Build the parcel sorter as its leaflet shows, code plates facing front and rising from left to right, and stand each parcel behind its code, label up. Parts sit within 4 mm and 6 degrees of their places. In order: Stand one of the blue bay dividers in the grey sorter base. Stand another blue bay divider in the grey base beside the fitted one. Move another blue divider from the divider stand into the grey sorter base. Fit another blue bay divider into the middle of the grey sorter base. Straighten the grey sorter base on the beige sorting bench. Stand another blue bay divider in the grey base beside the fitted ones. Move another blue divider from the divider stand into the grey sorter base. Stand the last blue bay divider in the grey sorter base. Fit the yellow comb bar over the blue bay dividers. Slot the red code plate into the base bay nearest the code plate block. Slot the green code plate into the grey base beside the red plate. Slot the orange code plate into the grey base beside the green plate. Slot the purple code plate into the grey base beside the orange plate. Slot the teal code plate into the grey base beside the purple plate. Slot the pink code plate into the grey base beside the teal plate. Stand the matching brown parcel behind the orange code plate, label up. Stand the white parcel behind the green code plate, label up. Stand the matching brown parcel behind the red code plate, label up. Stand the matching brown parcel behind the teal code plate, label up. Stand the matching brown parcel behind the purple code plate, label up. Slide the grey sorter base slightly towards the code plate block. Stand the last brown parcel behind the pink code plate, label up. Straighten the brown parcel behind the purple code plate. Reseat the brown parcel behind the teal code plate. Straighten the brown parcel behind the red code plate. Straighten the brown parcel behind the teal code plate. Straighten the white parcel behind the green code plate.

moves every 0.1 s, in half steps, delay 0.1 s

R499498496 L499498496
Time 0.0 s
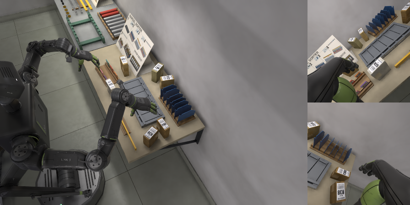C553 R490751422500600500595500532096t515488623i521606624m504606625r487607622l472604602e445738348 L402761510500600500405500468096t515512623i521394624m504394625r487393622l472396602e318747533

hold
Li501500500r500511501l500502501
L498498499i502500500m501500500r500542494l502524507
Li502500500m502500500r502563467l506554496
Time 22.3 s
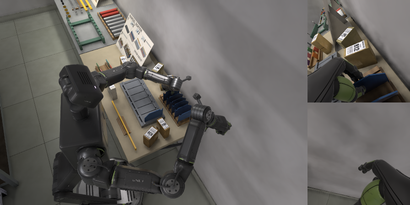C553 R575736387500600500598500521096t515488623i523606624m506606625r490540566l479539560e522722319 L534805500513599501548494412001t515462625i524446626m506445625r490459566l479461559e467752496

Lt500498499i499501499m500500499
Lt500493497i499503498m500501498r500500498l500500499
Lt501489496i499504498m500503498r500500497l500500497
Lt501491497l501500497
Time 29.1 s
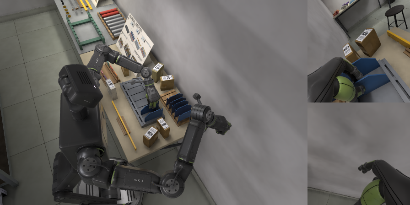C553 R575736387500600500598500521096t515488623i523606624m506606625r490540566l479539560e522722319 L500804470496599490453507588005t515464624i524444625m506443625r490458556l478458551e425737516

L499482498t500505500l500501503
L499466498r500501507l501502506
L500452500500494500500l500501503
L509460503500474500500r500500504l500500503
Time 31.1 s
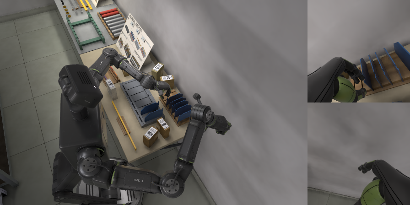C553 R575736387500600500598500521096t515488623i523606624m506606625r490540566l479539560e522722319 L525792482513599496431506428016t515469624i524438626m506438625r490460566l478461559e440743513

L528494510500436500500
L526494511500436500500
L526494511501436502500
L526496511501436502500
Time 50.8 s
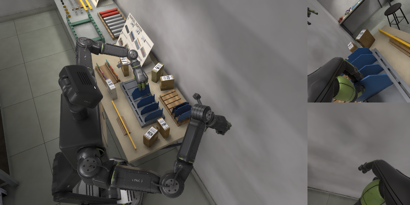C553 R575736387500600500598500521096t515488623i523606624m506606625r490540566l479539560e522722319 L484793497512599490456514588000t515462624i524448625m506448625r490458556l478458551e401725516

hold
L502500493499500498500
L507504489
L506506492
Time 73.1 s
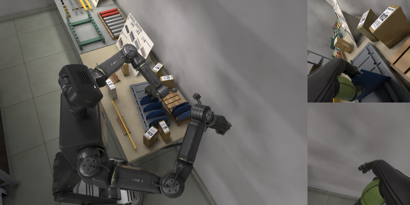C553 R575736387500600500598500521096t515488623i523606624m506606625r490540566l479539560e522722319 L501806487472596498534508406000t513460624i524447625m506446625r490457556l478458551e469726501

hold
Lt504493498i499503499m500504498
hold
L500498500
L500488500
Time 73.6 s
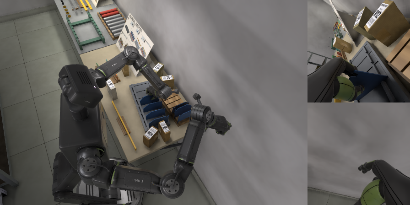C553 R575736387500600500598500521096t515488623i523606624m506606625r490540566l479539560e522722319 L502807488470596497534508406000t514460624i523446625m506446625r490457556l478458551e469727501

L500478500
L498474499
L497474497
L497482497
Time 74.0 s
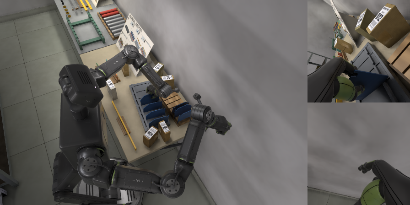C553 R575736387500600500598500521096t515488623i523606624m506606625r490540566l479539560e522722319 L502803488471596497534508406000t515460624i524446625m507446625r490457556l478458551e468725502

hold
L498498499501498502500
hold
L499498498500500500500
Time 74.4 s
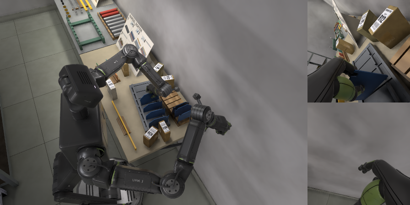C553 R575736387500600500598500521096t515488623i523606624m506606625r490540566l479539560e522722319 L502802488470595497535508407000t515460624i524446625m507446625r490457556l478458551e468725502

hold
L495496497499504496500
L493496496498506494500
L493500498
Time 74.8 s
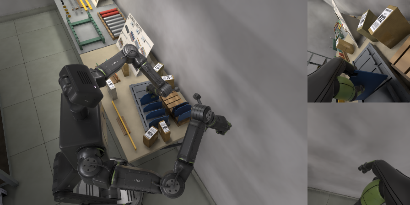C553 R575736387500600500598500521096t515488623i523606624m506606625r490540566l479539560e522722319 L501802487472596497533507406000t515460624i524446625m507446625r490457556l478458551e467724503

L495504497500502500500
L495508497
L497510497499500502500
Le510498493
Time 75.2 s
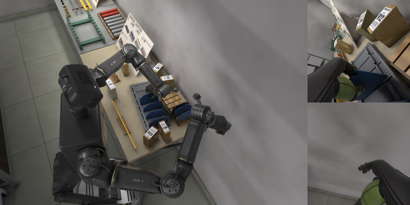C553 R575736387500600500598500521096t515488623i523606624m506606625r490540566l479539560e522722319 L501804487472596497532507405000t515460624i524446625m507446625r490457556l478458551e467725502

hold
hold
hold
L501504502495502506500
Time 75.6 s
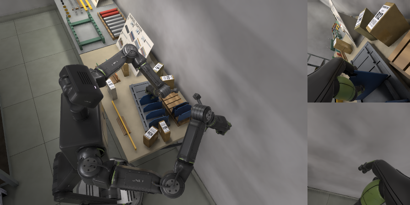C553 R575736387500600500598500521096t515488623i523606624m506606625r490540566l479539560e522722319 L501804487471596497532506405000t515461624i524446625m507446625r490457556l478458551e468724502

L505512503493502511500
L506516500494502514500
L506516500494500514500
L506516500496500514500
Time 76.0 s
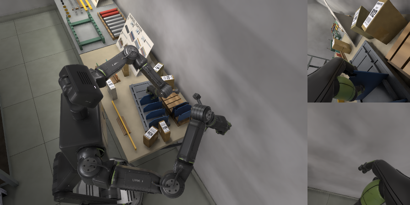C553 R575736387500600500598500521096t515488623i523606624m506606625r490540566l479539560e522722319 L502807488462592492531504405000t515461624i524446625m507446625r490457556l478458551e471727500

L506514500497500511500
L502508499
hold
hold
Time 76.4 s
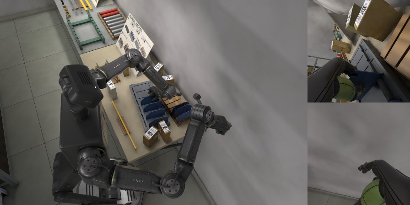C553 R575736387500600500598500521096t515488623i523606624m506606625r490540566l479539560e522722319 L503810488457590491530504405000t515461624i524446625m507446625r490457556l478458551e473729498

L498496501t502494498i500502499
Lt501498500i500501500m500501500
Lt500501500i500499500m500499500
L499494498t500503500i500497500m500497500
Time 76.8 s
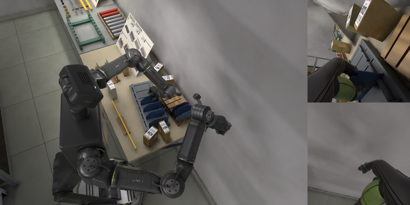C553 R575736387500600500598500521096t515488623i523606624m506606625r490540566l479539560e522722319 L503810488457590491530504405001t515461624i524446625m507446625r490457556l478458551e473729498

Lt500505500i500495500m500495500
L498494499t500512500i500488500m500488500r500500503l500502504
L498490499t500510500r500501504l500501503
L499484498r500502507l501502506
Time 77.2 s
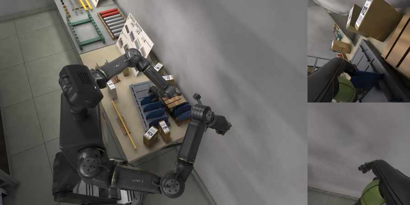C553 R575736387500600500598500521096t515488623i523606624m506606625r490540566l479539560e522722319 L503808488458590491530504405023t515472624i524434625m507434625r490458559l478460554e472728498

L499466498l501501504
L496448501500502500500r500500503l500500503e497464505
Re502500501 L490436507499510498500r500500502l500500502e487444512
L479434515500522494500r500500502e466444525
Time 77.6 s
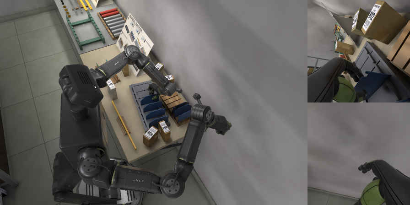C553 R575736387500600500598500521096t515488623i523606624m506606625r490540566l479539560e522722319 L502797489459591493525504403026t515474624i524433625m507433625r490459564l478461558e470721500

L464448525500540487500
L448466535500556485500l501500501
L441478539497562484500r500501501
L439488539495562483500
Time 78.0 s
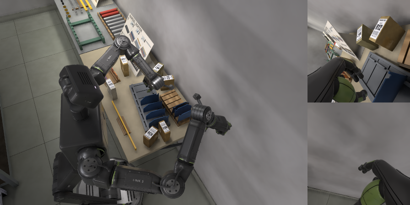C553 R575736387500600500598500521096t515488623i523606624m506606625r490540566l479539560e522723319 L491790498470595507483502401026t515474624i524433625m507433625r490460566l479461559e450714511

L443492540493560483500
L444496538493558485500
L448504535492558486500
L450510534490558488500e308564478
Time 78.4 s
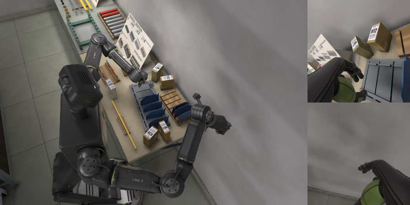C553 R575736387500600500598500521096t515488623i523606624m506606625r490540566l479539560e522723319 L481791506485598511447501415026t515474624i524433625m507433625r490460566l479461559e412723517

L450522534489558491500e325546454
L454538535487562491500e353528442
L461548530485562492500e392512447
L464550527485556492500
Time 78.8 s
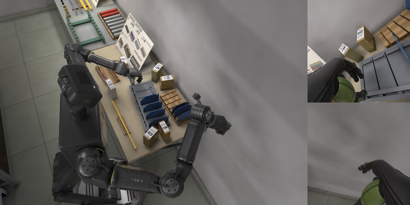C553 R575736387500600500598500521096t515488623i523606624m506606625r490540566l479539560e522723319 L472799513495600505414499448026t515474624i524433625m507433625r490460566l479461559e380730507

L473546523488540493500
L484540515494522495500
L493528504498510499500
L496512499
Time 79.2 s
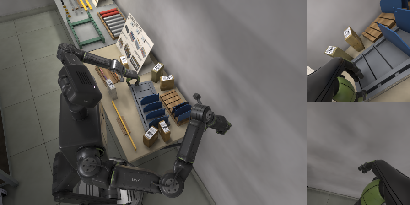C553 R575736387500600499598500521096t515488623i523606624m506606625r490540566l479539560e522723319 L469808516499600500405500467026t515474624i524433625m507433625r490460566l479461559e377727505

hold
hold
L499500498
L501514498499500498500
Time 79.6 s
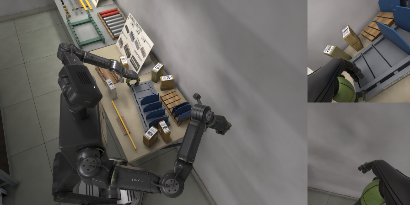C553 R575736387500600500598500521096t515488623i523606624m506606625r490540566l479539560e522723319 L469808516499600500405500467026t515474624i524433625m507433625r490460566l479461559e378727505

L501528498
L501532498501498498500
L501528498
L499522498
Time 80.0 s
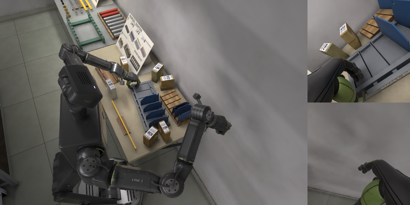C553 R575736387500600500598500521096t515488623i523606624m506606625r490540566l479539560e522723319 L470816516501600500406501467026t515474624i524433625m507433625r490460566l479461559e380729507

L497518497e512500507
L497510497
hold
L498500499
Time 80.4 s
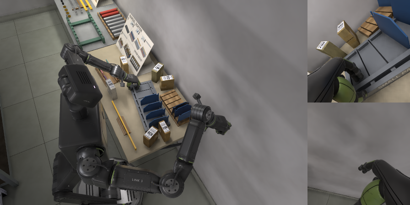C553 R575736387500600500598500521096t515488623i523606624m506606625r490540566l479539560e522723319 L470818516501600501406501466026t515474624i524433625m507433625r490460566l479461559e382729507

hold
hold
Li500504500m500504500
hold
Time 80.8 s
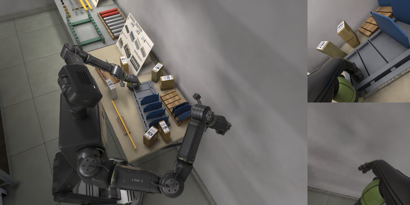C553 R575736387500600500598500521096t515488623i523606624m506606625r490540566l479539560e522723319 L470818516501600500406501466025t515474624i524433625m507434625r490460566l479461559e382729508

Lm500504500
Li500504500m500505500
Li500504500
Li500504500m500505500
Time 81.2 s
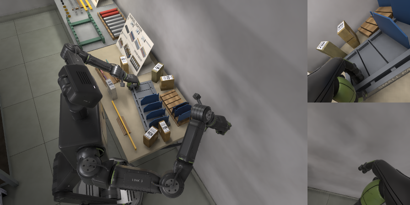C553 R575736387500600500598500521096t515488623i523606624m506606625r490540566l479539560e522723319 L470818516501600500406502466020t515474624i524438625m507440625r490460566l479461559e382729508

Li500505500m500502500
Li500505500m500499500
Li500505500m500499500
Lt500496499i499501499m500502499
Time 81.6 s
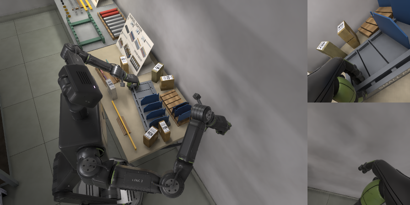C553 R575736387500600500598500521096t515488623i523606624m506606625r490540566l479539560e522723319 L470817516502600501406502467018t515474624i524442626m507440625r490460566l479461559e382729508

Lt501489498i499504498m499506498r500499498l500500498
Lt501484496i498506497m499509497r500500497
L492500500t501485496i498507498m499508497r500500497l501500497
L480500504500496500500i499508498m500508497r500500497
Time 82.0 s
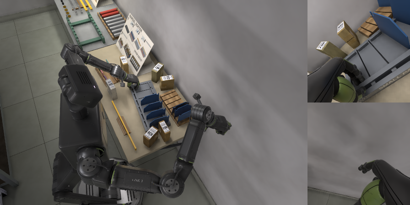C553 R575736387500600500598500521096t515488623i523606624m506606625r490540566l479539560e522723319 L470818516502600500406502466007t516465623i523442625m506443625r490460563l479461557e382729507

L471500507500494500500r500500497l501499498
L463500509501494502500i499510497m499510496r500500497l500500498
L459502510499492504500t500495498i497511495m498512494r500500497l500500498
L455506509499492504500i497509497m499509496l500500498
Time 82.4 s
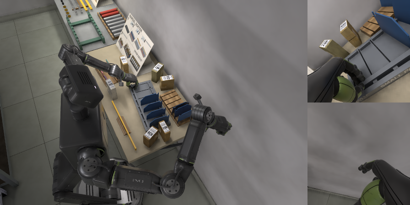C553 R575736387500600500598500521096t515488623i523606624m506606625r490540566l479539560e522723319 L466816518503600500407503463000t517456620i524442625m506440626r490460560l479460554e378729505

L450512509499492504500t500503501i498505498m500508497r500499498l500499498
L448514509500492506500t500502501i499507498m500510496
L447516510500492506500t500500501i499510496m499513495l500499499
L445518512498490507500t500498500i498513496m498516494r500499499l500499499
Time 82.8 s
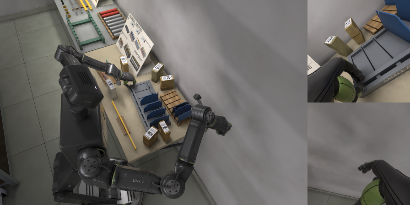C553 R575736387500600500598500521096t515488623i523606624m506606625r490540566l479539560e522723319 L462815519505600501408505460010t516458621i525435627m508432628r490459558l479459552e373728502

L445518510498490509500t500496499i497516495m497519493
L447520512498492509500i499504499r499499499
L453520512497492509500t500504501i500499500m497523493r499499497l500499498
Lt499510502i500496501m498522494r500499498
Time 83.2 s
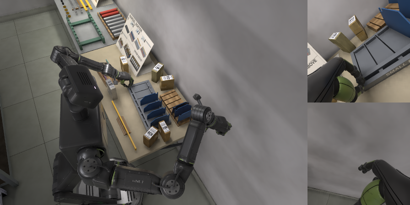C553 R575736387500600500598500521096t515488623i523606624m506606625r490540566l479539560e522723319 L457815521506600501410506457010t516459621i523447624m509421630r490458556l478458551e369727499

Lr500499501l500500501
Lt500501500i500500501m496526493r500500503l501502503
Lt501491498i499505499m496529492l501501502
L476520503t502489497i499506498m496529491r499500500
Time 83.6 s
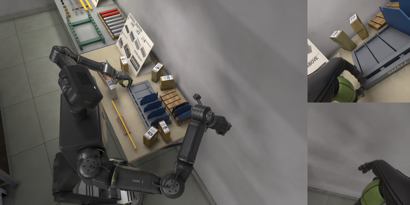C553 R575736387500600500598500521096t515488623i523606624m506606625r490540566l479539560e522723319 L456815521506600501410506457012t515462622i523446624m509423630r490458558l479459553e369726499

Lr500499498l500499499
hold
Lt500503501i500499500m497522494r500499498l500499498
Lt499510503i501496501m498517496
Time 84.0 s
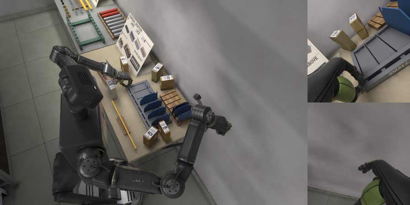C553 R575736387500600500598500521096t515488623i523606624m506606625r490540566l479539560e522723319 L456815521505600501410505456006t516459621i522447624m508429628r490457556l478458551e369726499

Lm498516496r500501501l501501501
L478518503498496509500t500501500i501500500m498518495r500501503l501502503
Lt501491497i499505499m497521494r500501502l501501502
Lt501488496i499506498m497521493r500499500l500499500
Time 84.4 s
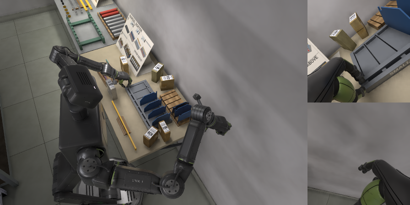C553 R575736387500600500598500521096t515488623i523606624m506606625r490540566l479539560e522723319 L455816521504600501410504456005t516460621i523448624m508433627r490458558l479459553e369727499

Lt501492497r500499498l500499499
L488504502499498504500t500498499i500500499m498515495r500500499
L499486498499500498500t500504502i500495501m499508497r500502503l500500501
L505468494501500496500t499510504i501491502m500502499r500504505l501502503
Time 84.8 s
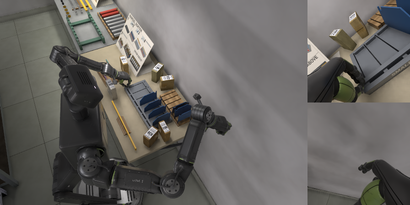C553 R575736388500600499598500521096t515488623i523606624m506606625r490540566l479539560e522723319 L456814521506600501410505456000t516460622i523445624m506443624r490459559l478459553e369726499

L505454494t499510504i501491502m500496501r500502507l501502506
L503448495500500500500m500495501
L501446498r500499503l500501504e494464493
L499460498r500500502l500500502
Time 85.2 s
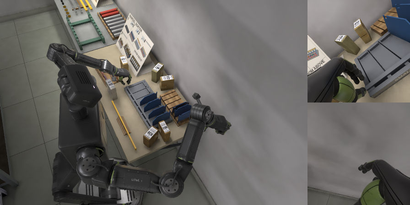C553 R575736387500600500598500521096t515488623i523606624m506606625r490540566l479539560e522723319 L456803521506600501410506456015t515468625i524438626m506438625r490460565l479461559e367720497

Lr500500501
hold
hold
L517488488499490498500
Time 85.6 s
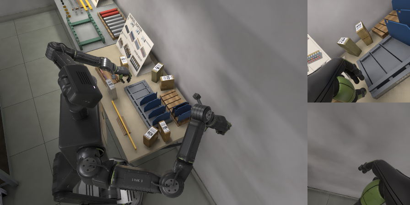C553 R575736387500600500598500521096t515488623i523606624m506606625r490540566l479539560e522723319 L456803521506600501410506456016t515468625i524438626m506438625r490460566l479461559e367719497

L541478477499480498500
L562468465499468498500
L579460457499458498500
L592458451499452496500
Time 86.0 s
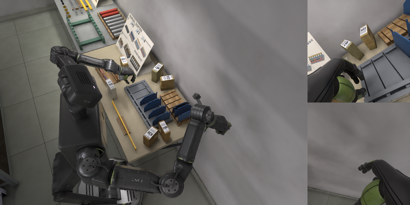C553 R575736387500600500598500521096t515488623i523606624m506606625r490540566l479539560e522723319 L469797514507600501423506437016t515468625i524438626m506438625r490460566l479461559e373730502

L597464448499450496500
L592476451501452496500
L588484453501454496500
L586492451499456498500
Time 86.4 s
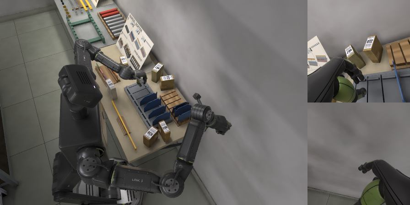C553 R575736387500600499598500521096t515488623i523606624m506606625r490540566l479539560e522723319 L490791504509600504450508414016t515468625i524438626m506438625r490460566l479461559e409724517

L589496448499456498500
L597496446501452496500
L602498442501450496500e686480444
L605498439501450496500e668492427
